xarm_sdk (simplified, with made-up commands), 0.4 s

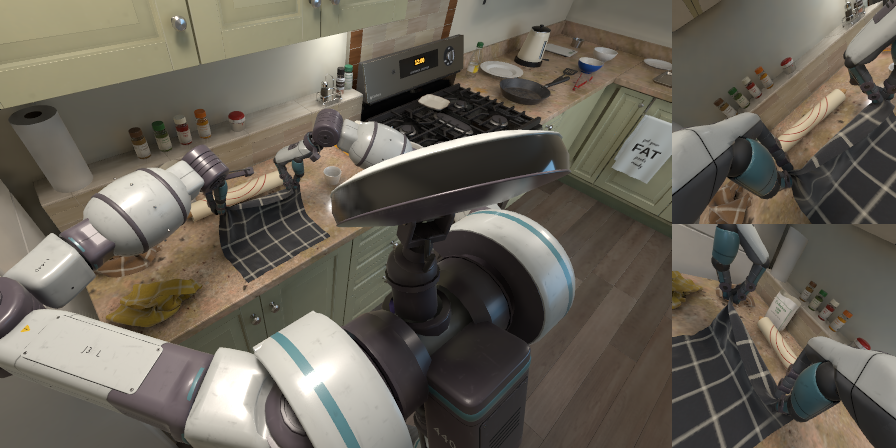R 744 -170 1057, 0 0 -100, 82 57 0, 0, tips 19 47 154, 30 62 155, 4 59 154. L 735 75 1087, 1 0 -100, -98 19 -1, 0, tips 20 -47 153, 30 -64 155, 3 -60 154. Base. Camera -66 287 1796, 55 -45 -71, -60 -80 4
right.set_servo_cartesian([744.5, -169.9, 1057.1, 179.8, 0.0, 125.0])
right.set_gripper_position(0)
right.move_thumb(19.3, 47.0, 153.9)
right.move_index(29.9, 61.9, 154.7)
right.move_middle(3.6, 59.2, 154.3)
left.set_servo_cartesian([735.5, 75.3, 1087.0, -179.4, 0.0, -100.7])
left.set_gripper_position(0)
left.move_thumb(20.0, -47.3, 153.5)
left.move_index(30.0, -64.5, 154.8)
left.move_middle(3.3, -60.3, 154.4)
base.move(0.0, 0.0, 0.0)

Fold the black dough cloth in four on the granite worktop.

right.set_servo_cartesian([755.7, -169.3, 1045.3, 180.3, 0.4, 124.9])
right.set_gripper_position(1)
right.move_thumb(26.1, 85.3, 136.6)
right.move_index(28.2, 37.4, 142.9)
right.move_middle(6.6, 48.8, 148.4)
left.set_servo_cartesian([746.3, 75.4, 1076.8, -179.6, 0.0, -100.5])
left.move_thumb(26.1, -82.6, 137.6)
left.move_index(28.5, -40.5, 143.1)
left.move_middle(6.7, -49.8, 148.4)
base.move(0.0, -0.1, 0.0)
